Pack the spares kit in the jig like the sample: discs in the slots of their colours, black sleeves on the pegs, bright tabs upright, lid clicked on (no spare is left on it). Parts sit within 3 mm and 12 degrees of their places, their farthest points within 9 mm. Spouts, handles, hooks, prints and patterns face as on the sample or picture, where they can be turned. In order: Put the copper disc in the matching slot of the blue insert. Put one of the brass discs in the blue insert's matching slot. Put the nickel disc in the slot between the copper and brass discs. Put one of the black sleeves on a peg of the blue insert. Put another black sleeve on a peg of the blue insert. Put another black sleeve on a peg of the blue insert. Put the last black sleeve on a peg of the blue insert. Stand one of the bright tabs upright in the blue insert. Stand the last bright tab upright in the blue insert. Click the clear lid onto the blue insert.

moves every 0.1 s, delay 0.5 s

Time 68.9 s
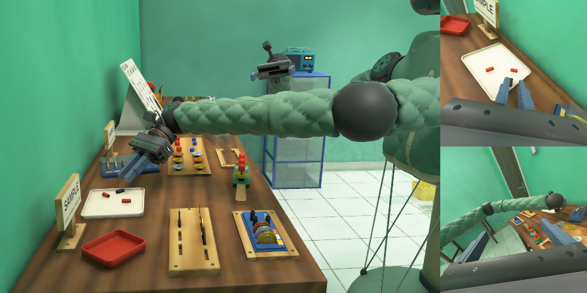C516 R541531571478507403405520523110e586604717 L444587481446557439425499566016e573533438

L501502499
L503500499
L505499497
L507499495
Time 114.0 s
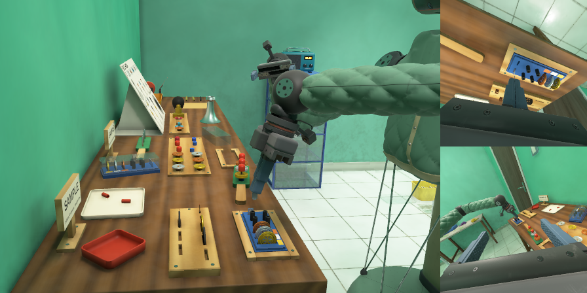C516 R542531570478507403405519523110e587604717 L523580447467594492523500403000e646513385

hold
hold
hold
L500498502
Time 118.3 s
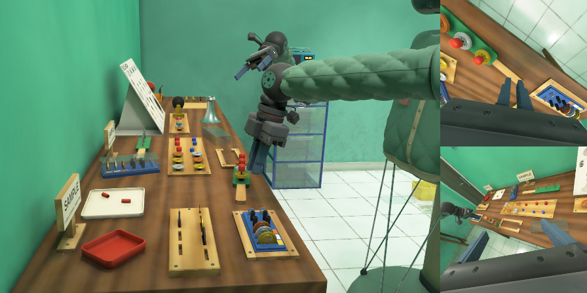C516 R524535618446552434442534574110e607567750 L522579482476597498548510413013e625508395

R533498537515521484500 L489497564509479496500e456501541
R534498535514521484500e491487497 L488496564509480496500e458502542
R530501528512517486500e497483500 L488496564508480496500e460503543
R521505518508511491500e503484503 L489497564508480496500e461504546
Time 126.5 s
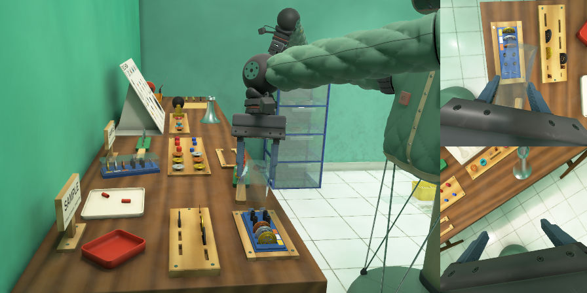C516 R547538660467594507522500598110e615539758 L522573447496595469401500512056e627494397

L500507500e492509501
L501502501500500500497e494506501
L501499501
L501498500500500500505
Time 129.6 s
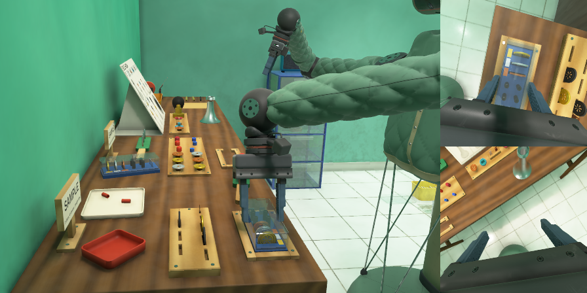C516 R547538660466594507522500598110e615539758 L525589432503595469401499488058e631505392

hold
hold
hold
L501498500500500500523
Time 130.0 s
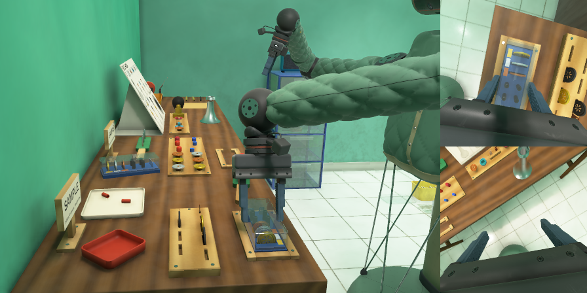C516 R546538660467594507522500598110e615539758 L524589432503595469401500488058e631505392

hold
hold
hold
hold
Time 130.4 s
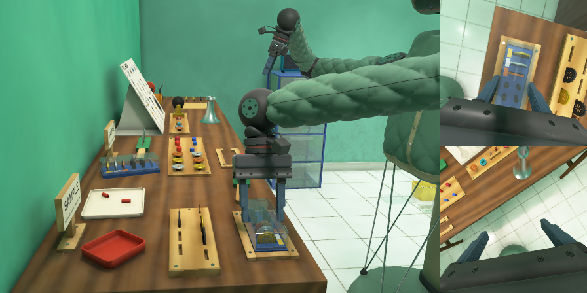C516 R547538660466594507522500598110e615539758 L525589432503595469401500488058e632505392

L501495501
L501488503
L502476508e497488504
L506465512
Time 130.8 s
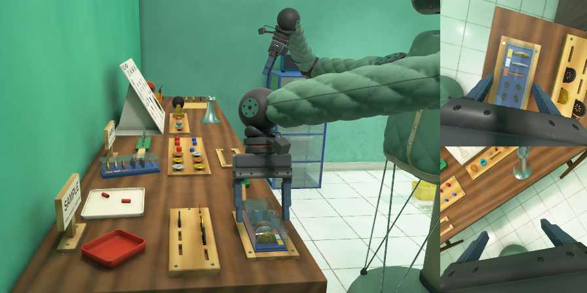C516 R547538660467594507522500598110e615539758 L525589432504595469401500488081e632505392

L517460514
L529460514
L537465513
L540468512e523493494
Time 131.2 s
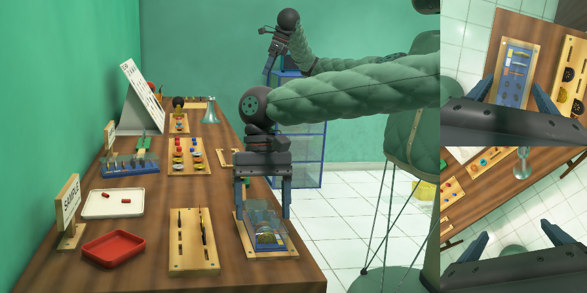C516 R547538660467594507522500598110e615539758 L525587432504595469401500488081e632504392

L533475510
L522483506
L512491503
hold
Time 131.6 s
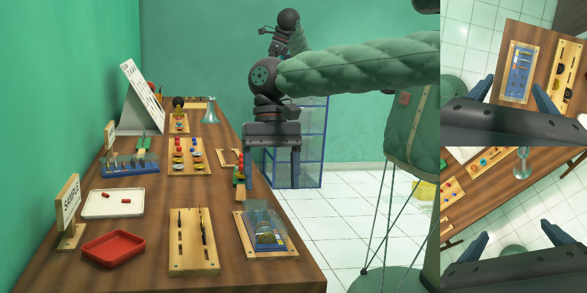C516 R547538660467594507522500598110e615539758 L531572438503595469401499488081e637499391

hold
hold
hold
hold
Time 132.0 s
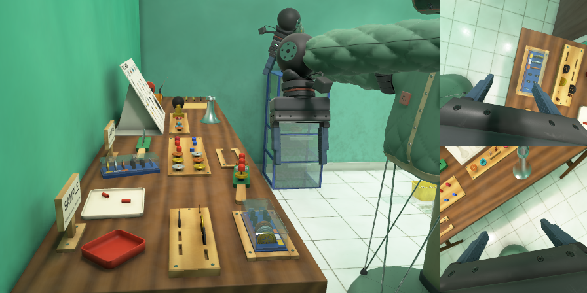C516 R547538660466594507522500598110e615539758 L544562442503595469401499488081e646497388

hold
hold
hold
hold
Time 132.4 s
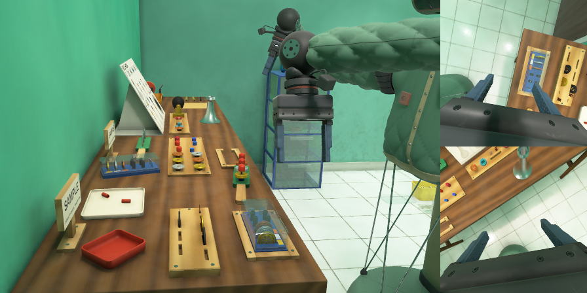C516 R547538660467594507522500598110e615539758 L545561442504595469401500488081e647497388

hold
hold
hold
hold
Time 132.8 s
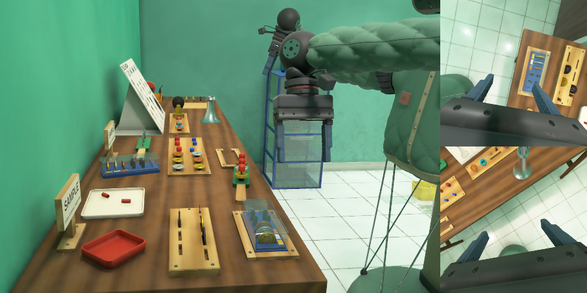C516 R547538660467594507522500598110e615539758 L545561442504595469401500488081e647497388

hold
hold
hold
hold
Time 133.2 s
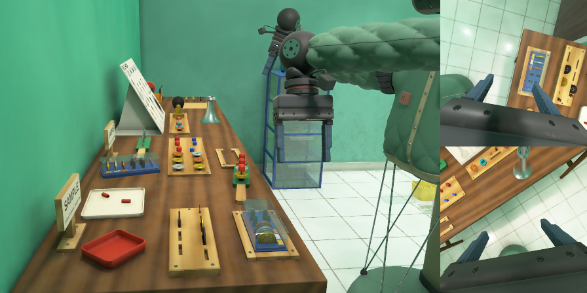C516 R547538660467594507522500598110e615539758 L545561442504595469401500488081e647497388

done
